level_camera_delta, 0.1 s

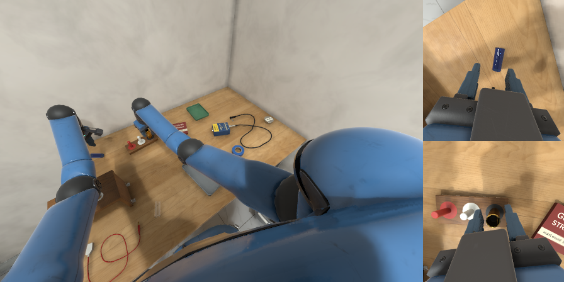R -366 591 551, -28 94 21, 61 0 79, 42. L -607 565 408, -23 97 0, 3 0 100, 50. Base. Camera 1438, 0 78 63, 100 0 0

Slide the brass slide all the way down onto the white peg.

R500500500500500500460 L500500500 B500500500
